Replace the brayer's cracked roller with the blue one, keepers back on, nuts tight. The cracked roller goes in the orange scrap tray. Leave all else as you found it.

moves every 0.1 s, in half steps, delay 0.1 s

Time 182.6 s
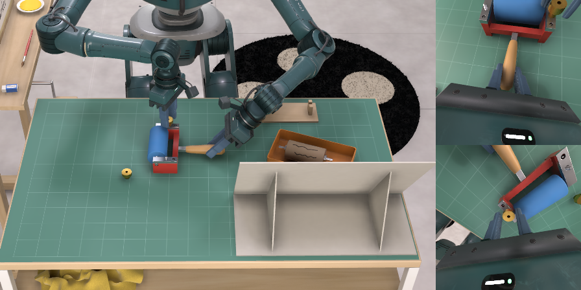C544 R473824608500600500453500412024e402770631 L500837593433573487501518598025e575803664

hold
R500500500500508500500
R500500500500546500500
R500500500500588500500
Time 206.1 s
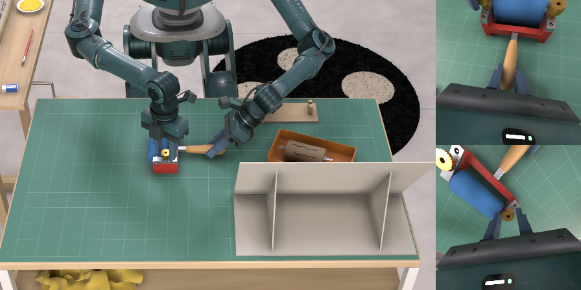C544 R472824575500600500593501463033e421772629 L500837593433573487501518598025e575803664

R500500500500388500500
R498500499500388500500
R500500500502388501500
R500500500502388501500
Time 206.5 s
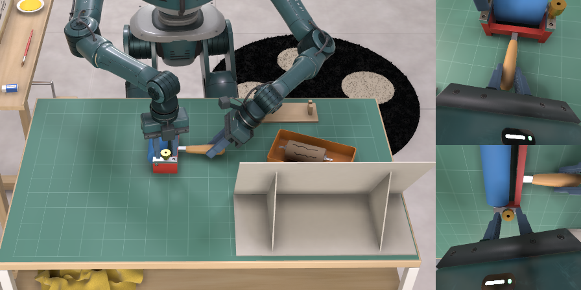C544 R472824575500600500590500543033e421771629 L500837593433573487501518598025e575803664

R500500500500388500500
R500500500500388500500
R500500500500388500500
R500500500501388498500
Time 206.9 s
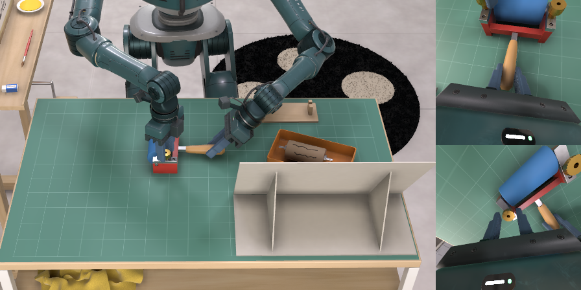C544 R472824576499600500529501596033e421770629 L500837593433573487501518598025e575803664

R498500499502388501500
R500500500502386501500
R502500501502386501500
R500500500500388500500
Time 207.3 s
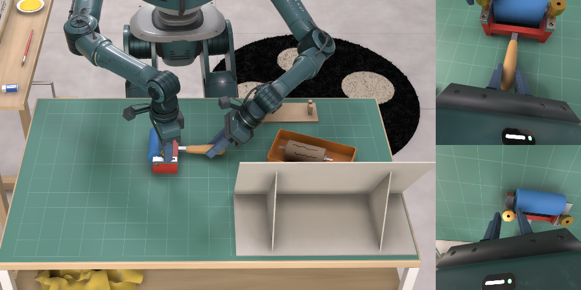C544 R472824576499600500449500586033e421770629 L500837593433573487501518598025e575803664

R500500500500388500500
R500500500502388501500
R501500498502388501500
R501500498501388498500
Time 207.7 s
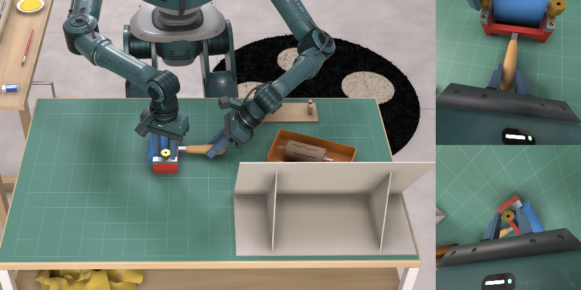C544 R472824575500600499402500520033e421769629 L500837593433573487501518598025e575803664

R500500500501388498500
R500500500500394500500
R500500500500434500500
R500500500500476500500
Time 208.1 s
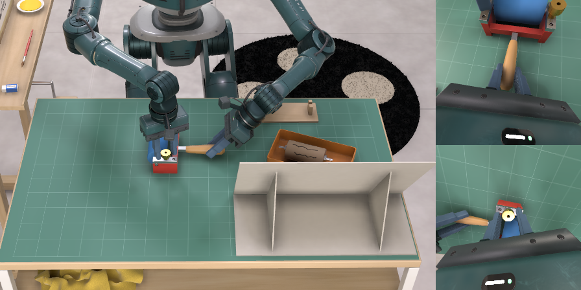C544 R472824575501600500416500446033e420769629 L500837593433573487501518598025e575803664

hold
hold
R500500500500500500468
hold
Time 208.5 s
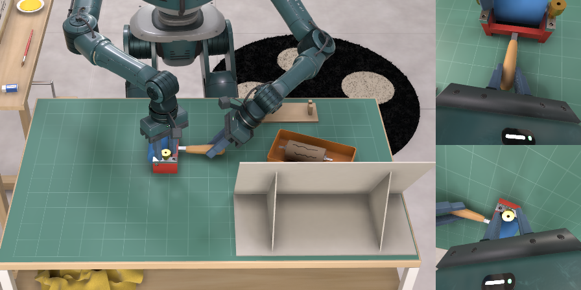C544 R472824575501600500418500443032e420769629 L500837593433573487501518598025e575803664

hold
R500500500
R500500500500508500500
R500500500500546500500
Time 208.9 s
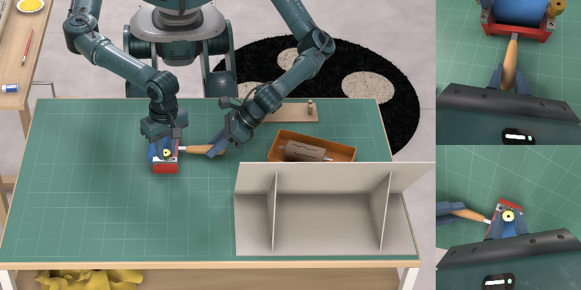C544 R473824575501600500418500442023e420769629 L500837593433573487501518598025e575803664

R500500500500588500500
R500500500500608500500
R500500500500612500500
R500500500500614500500
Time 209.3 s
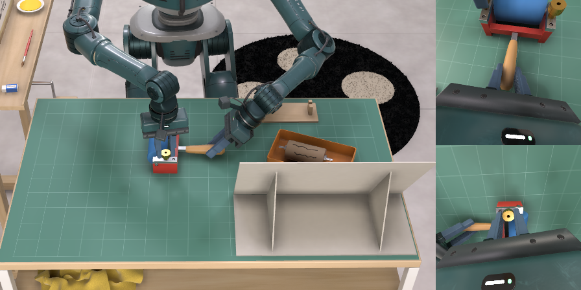C544 R472824575500600500400500502023e420769629 L500837593433573487501518598025e575803664

R500500500500612500500
R500500500500612500500
R500500500499612502500
R500500500499612502500
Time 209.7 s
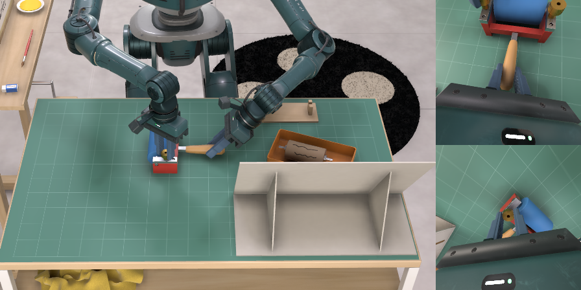C544 R472824575500600500434500576023e421769629 L500837593433573487501518598025e575803664

R500500500500612500500e502510501
R500500500498614499500
R500500500498614499500
R500500500500614500500
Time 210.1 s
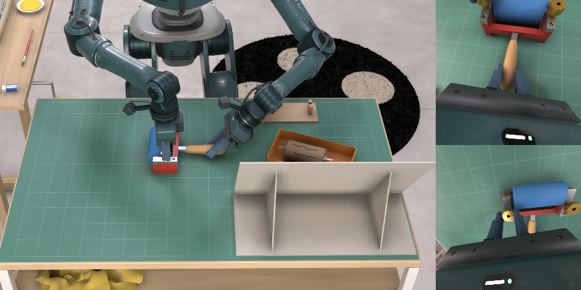C544 R472824575500600500511500599023e421771629 L500837593433573487501518598025e575803664

R500500500500612500500
R500500500497612501500
R500500500497612501500
R500500500500614500500
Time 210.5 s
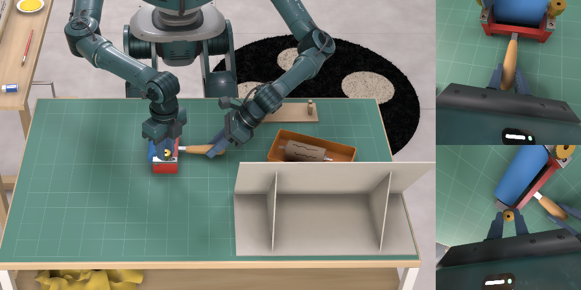C544 R472824576500600500581500558023e421771629 L500837593433573487501518598025e575803664

R500500500500612500500
R500500500499612502500
R500500500499612502500
R500500500499614502500
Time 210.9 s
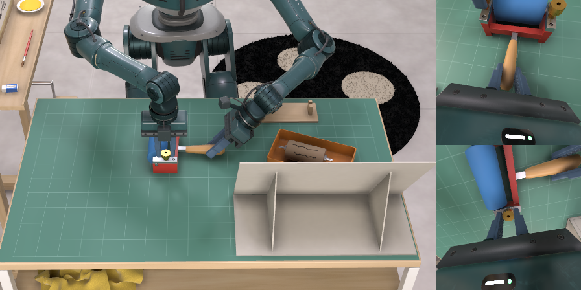C544 R472824576500600501598500479023e421772629 L500837593433573487501518598025e575803664

R500500500499612502500
R500500500499612502500
R500500500500612500500
R500500500500614500500
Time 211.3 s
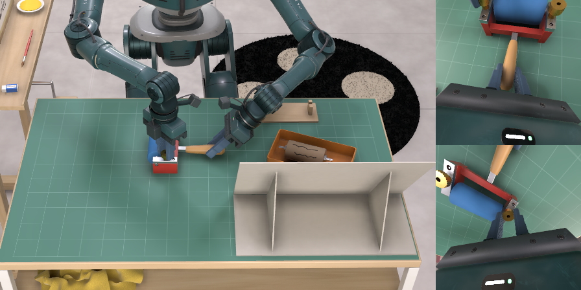C544 R473824576500600500551500414023e421773629 L500837593433573487501518598025e575803664

R500500500500614500500
R500500500500612500500
R500500500500604500500
R500500500500566500500
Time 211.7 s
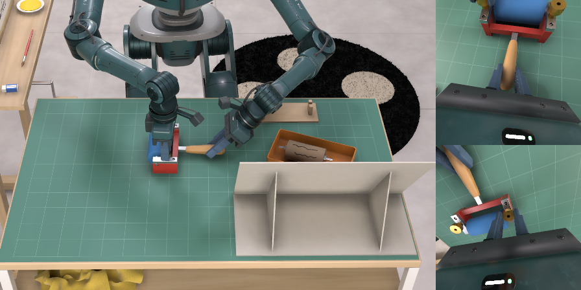C544 R473824575501600500471500404023e421774629 L500837593433573487501518598025e575803664

R500500500500526500500
hold
hold
R500500500500498500510
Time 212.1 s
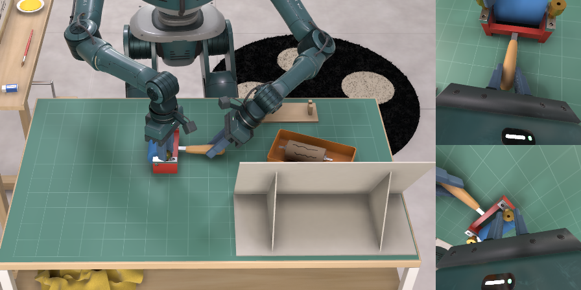C544 R473824575501600500452501412023e421774629 L500837593433573487501518598025e575803664

R500500500500498500509
hold
hold
R500500500500494500500
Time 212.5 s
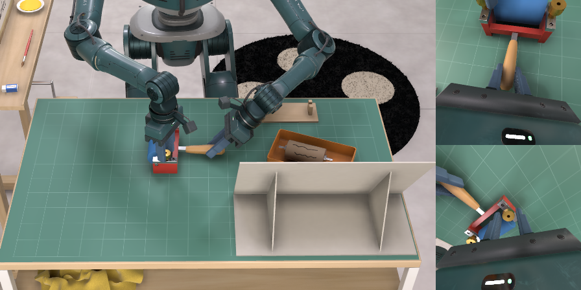C544 R473824575501600500453501412032e421774629 L500837593433573487501518598025e575803664

R500500500500454500500
R500500500500412500500
R500500500500392500500
R500500500500388500500
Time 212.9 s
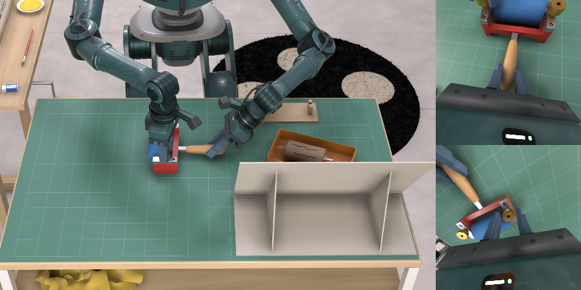C544 R473824575501600500494500400032e421773629 L500837593433573487501518598025e575803664

R500500500500388500500
R500500500500388500500
R500500500500388500500
R500500500500386500500
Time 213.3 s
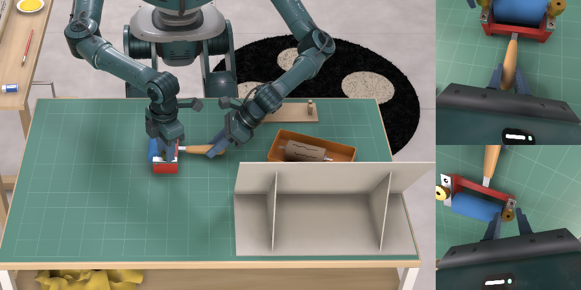C544 R473824575500600500569500428032e421772629 L500837593433573487501518598025e575803664

R500500500500388500500
R500500500500388500500
R500498500500388500500
R500498500502386501500
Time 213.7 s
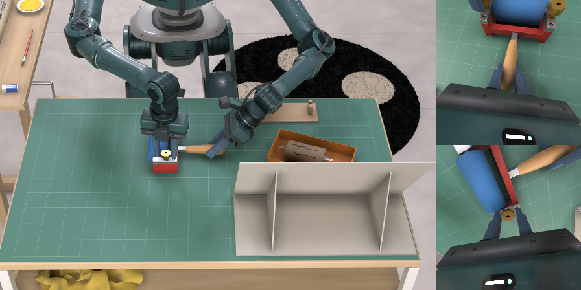C544 R473824575500600500600500503032e421771629 L500837593433573487501518598025e575803664

R498500499502388501500
R500500500500388500500
R500500500500386500500
R500500500500386500500
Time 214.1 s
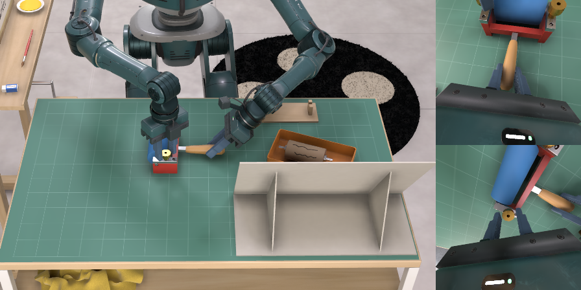C544 R473824575499600500565500576032e421770629 L500837593433573487501518598025e575803664

R500500500500388500500
R498500499500388500500
R500500500502388501500
R500500500502388501500
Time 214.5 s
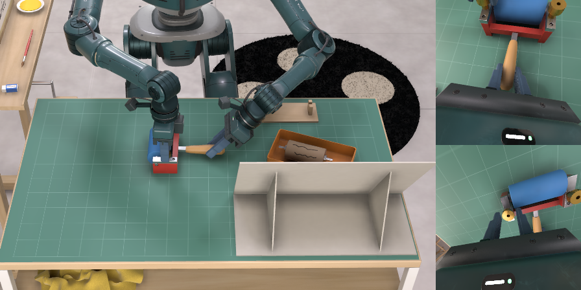C544 R472824575499600499488501599032e421770629 L500837593433573487501518598025e575803664

R502500501503388499500
R500500500503388499500
R500500500500386500500
R500500500500386500500
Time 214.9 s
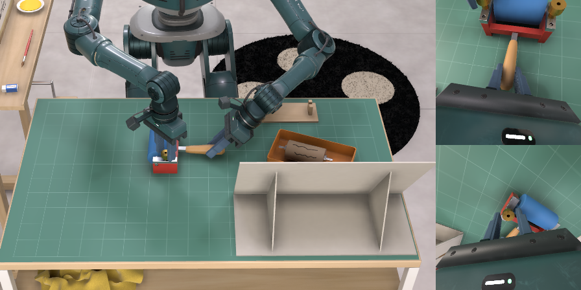C544 R472824575500600500425500566032e421770629 L500837593433573487501518598025e575803664

R500500500500388500500
R500500500500388500500
R500500500500388500500
R500500500502394501500
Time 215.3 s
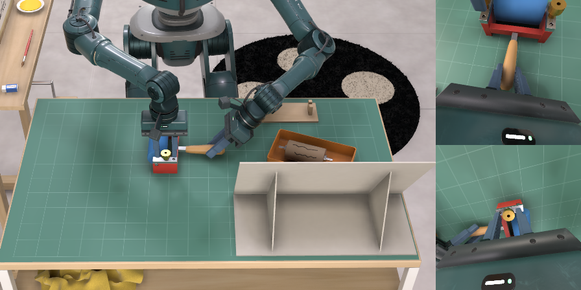C544 R472824575500600499402500479032e420769629 L500837593433573487501518598025e575803664

R500500500502434501500
R500500500500476500500
hold
hold
